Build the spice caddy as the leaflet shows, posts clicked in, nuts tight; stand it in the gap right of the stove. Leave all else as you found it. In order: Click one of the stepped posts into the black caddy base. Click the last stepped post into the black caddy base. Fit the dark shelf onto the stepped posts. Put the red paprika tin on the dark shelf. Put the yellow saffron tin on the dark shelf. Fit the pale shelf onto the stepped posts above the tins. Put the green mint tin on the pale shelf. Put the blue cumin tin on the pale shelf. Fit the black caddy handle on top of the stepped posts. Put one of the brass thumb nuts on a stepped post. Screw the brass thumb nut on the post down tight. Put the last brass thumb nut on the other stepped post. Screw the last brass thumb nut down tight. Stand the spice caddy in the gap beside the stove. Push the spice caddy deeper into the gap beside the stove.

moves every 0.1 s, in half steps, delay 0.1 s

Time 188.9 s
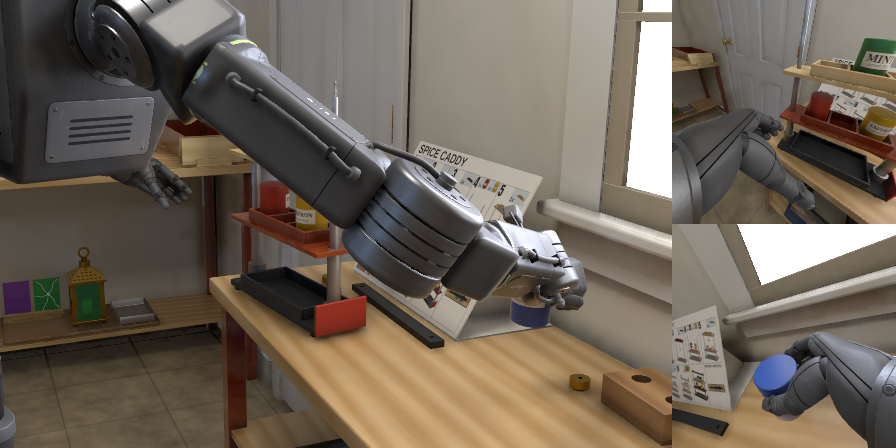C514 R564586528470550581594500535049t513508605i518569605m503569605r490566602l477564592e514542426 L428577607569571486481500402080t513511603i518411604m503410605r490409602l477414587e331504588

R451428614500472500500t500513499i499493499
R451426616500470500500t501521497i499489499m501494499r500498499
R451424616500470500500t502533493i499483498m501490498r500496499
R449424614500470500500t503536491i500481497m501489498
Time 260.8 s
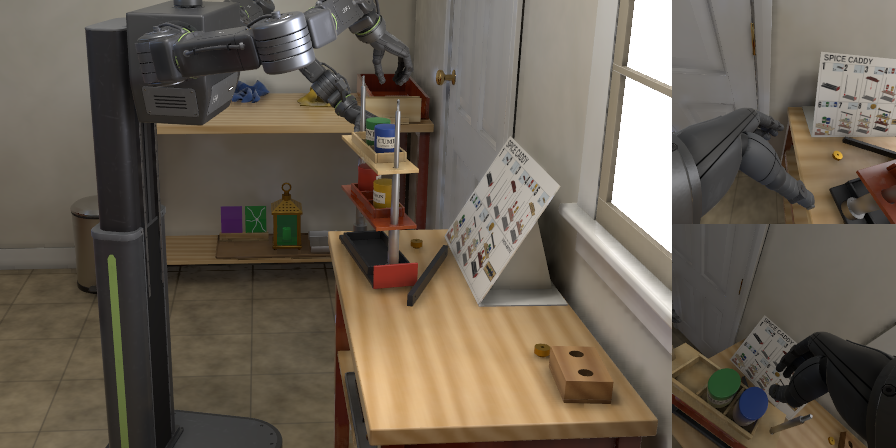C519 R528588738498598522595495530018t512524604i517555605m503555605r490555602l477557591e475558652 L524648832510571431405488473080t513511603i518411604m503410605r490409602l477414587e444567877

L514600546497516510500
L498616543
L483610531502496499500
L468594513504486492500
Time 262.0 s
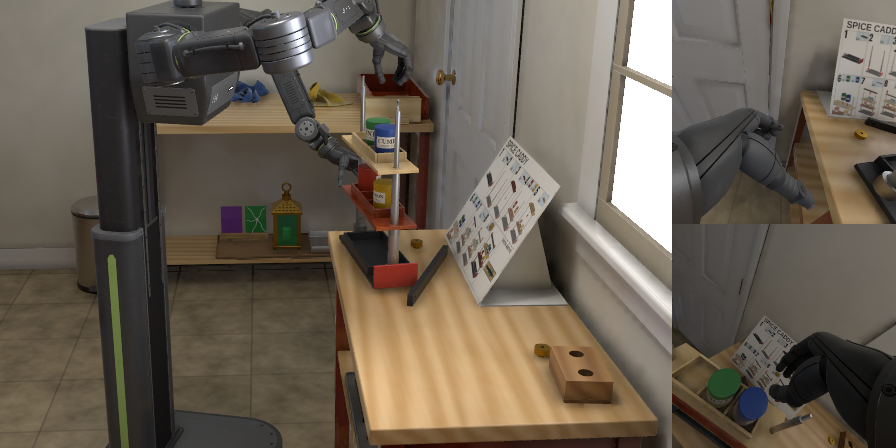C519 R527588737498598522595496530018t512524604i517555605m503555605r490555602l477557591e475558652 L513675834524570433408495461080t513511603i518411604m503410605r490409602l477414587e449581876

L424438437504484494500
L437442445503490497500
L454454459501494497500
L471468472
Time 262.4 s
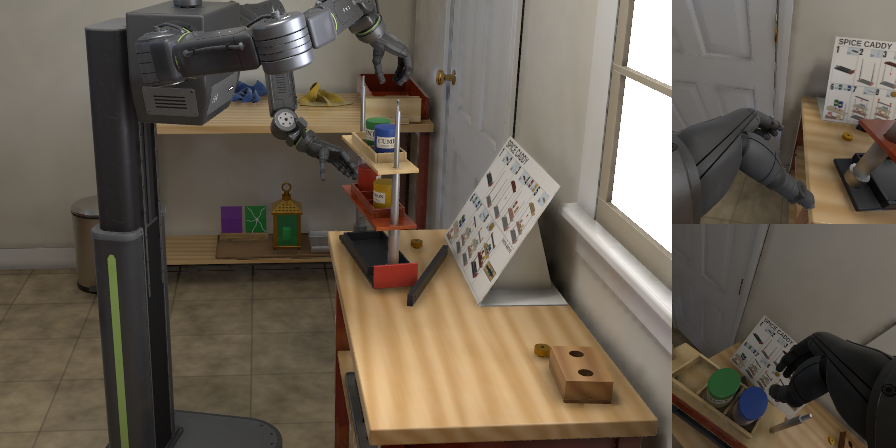C519 R527588737498598522595495530018t512524604i517555605m503555605r490555602l477557591e475558652 L501666824534571439413499451080t513511603i518411604m503410605r490409602l477414587e452574875

L484482484
hold
hold
hold
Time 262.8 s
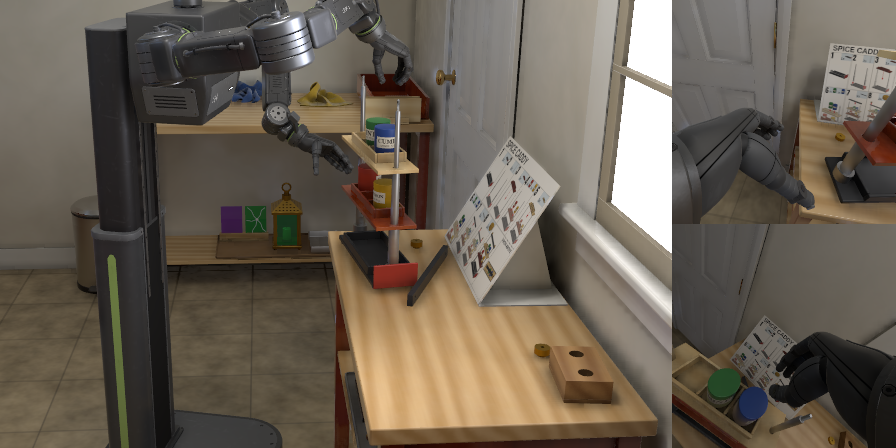C519 R527588737498598522595496530018t512524604i517555605m503555605r490555602l477557591e475558652 L498663821535571439413500450080t513511603i518411604m503410605r490409602l477414587e454571875

hold
hold
hold
L497498497
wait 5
B500499501
B500494503
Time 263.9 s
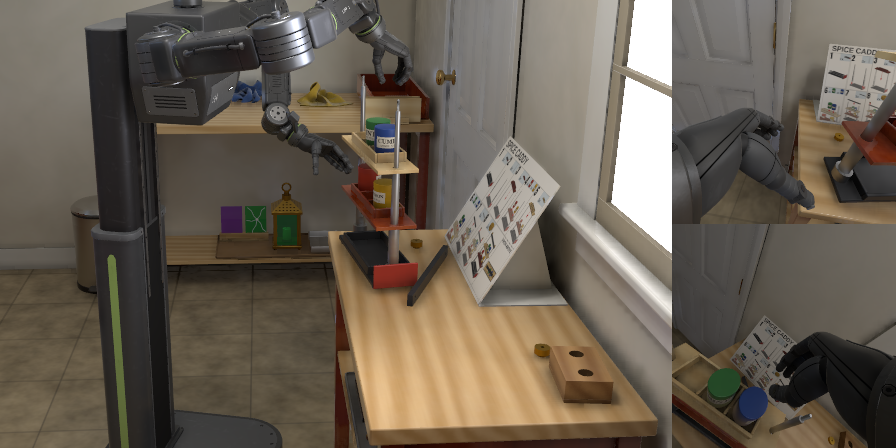C519 R527588737498598522595496530018t512524604i517555605m503555605r490555602l477557591e476558652 L498662820535571439413500450080t513511603i518411604m503410605r490409602l477414587e453571875

B501486508
L498498494 B502477514
B503469519
B504461524
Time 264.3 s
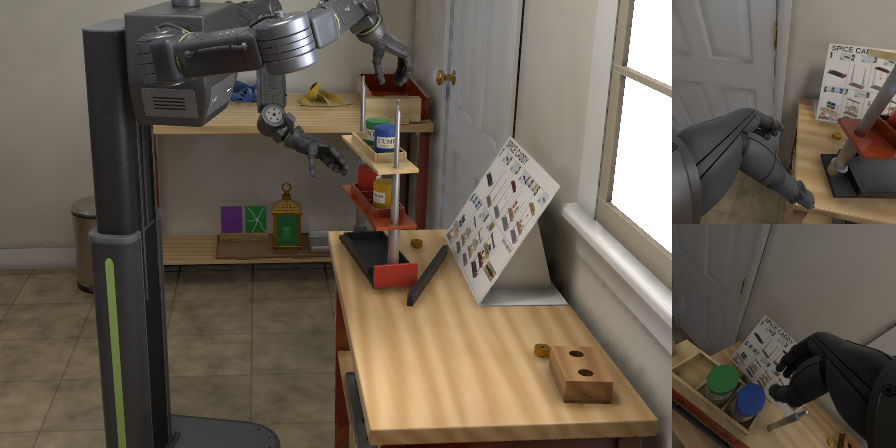C519 R527588735497598522594496533018t512524604i517555605m503555605r490555602l477557591e477558647 L495663816537571440415500448080t513511603i518411604m503410605r490409602l477414587e450572871

B505454528
B506448532
B507443535
B507438538
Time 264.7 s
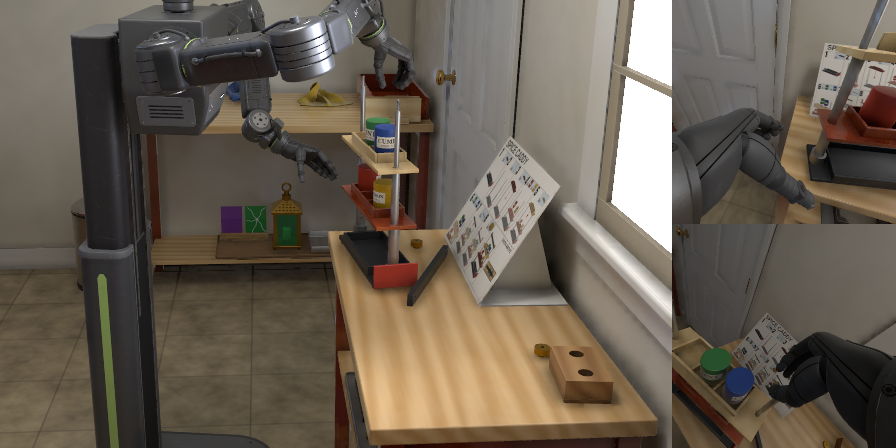C519 R527588724495598522591495541018t512524604i517555605m503555605r490555602l477557591e484558634 L488663802542571443420500440080t513511603i518411604m503410605r490409602l477414587e439572854

B507435540
B508432541
B508431542
B508431543
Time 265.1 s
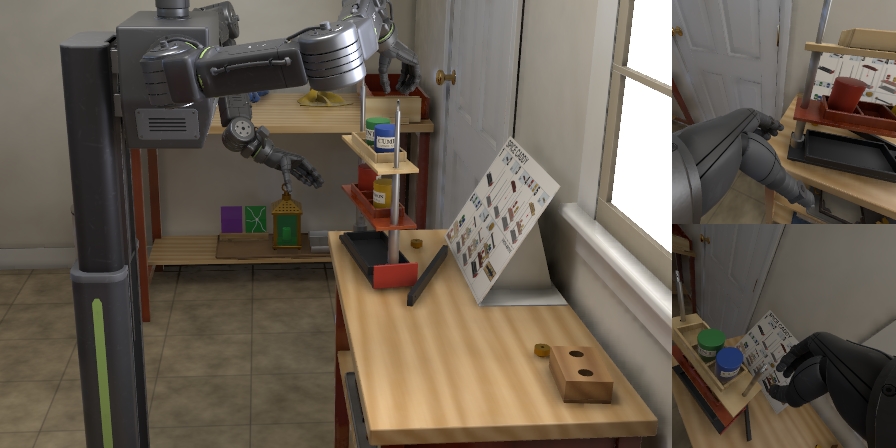C519 R529588709493598521585495552018t512524604i517555605m503555605r490555602l477557591e497558616 L480662783549571449428500431080t513511603i518411604m503410605r490409602l477414587e425572829

B508432542
B508434540
B507437538
B506441536
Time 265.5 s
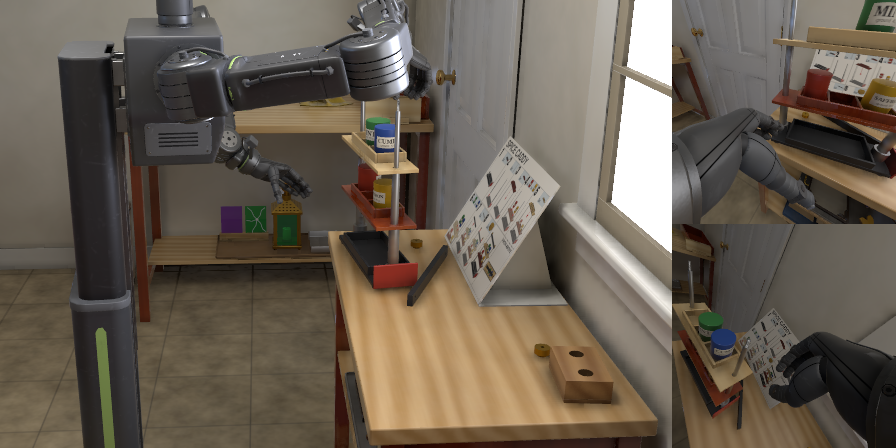C519 R532588695490598520578495562018t512524604i517555605m503555605r490555602l477557591e513558599 L475663762555571456437500422080t513511603i518411604m503410605r490409602l477414587e414572800

B506447533
B505453529
B504459525
B503467521
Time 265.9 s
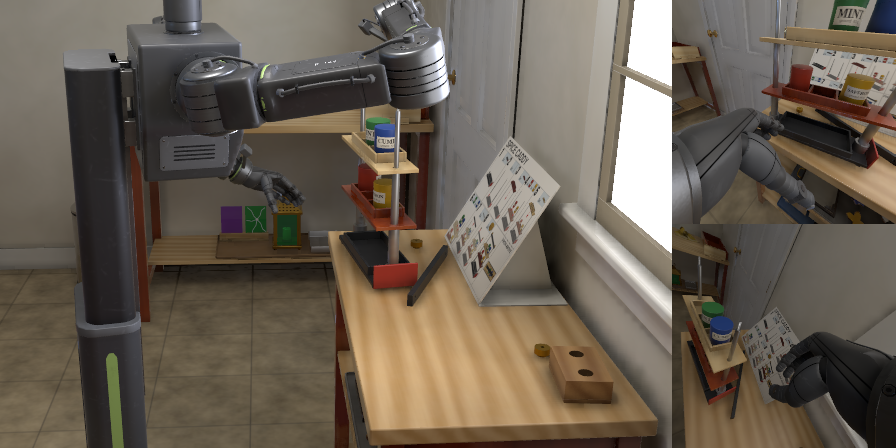C519 R537588684488597519571495570018t512524604i517555605m503555605r490555602l477557591e529558584 L473662744559571462446500416080t513511603i518411604m503410605r490409602l477414587e407572773

B503475516
B502483510
B501492505
hold
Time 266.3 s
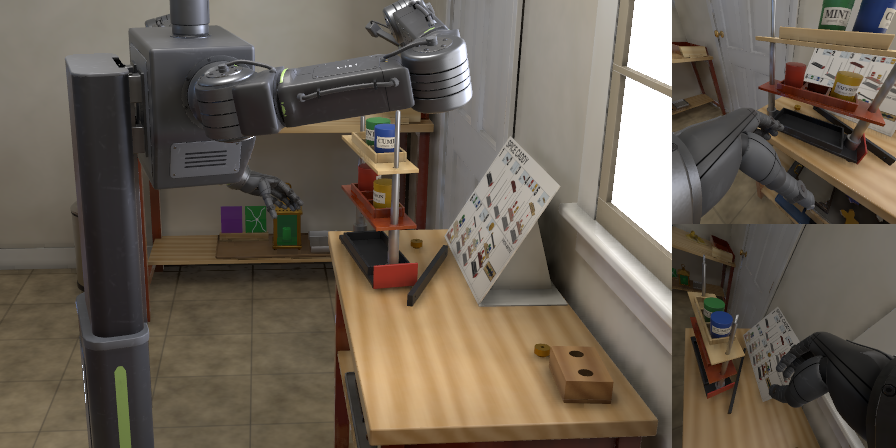C519 R538588680487597518569495573018t512524604i517555605m503555605r490555602l477557591e534558581 L472662738560571464449500414080t513511603i518411604m503410605r490409602l477414587e406572765

hold
hold
hold
hold
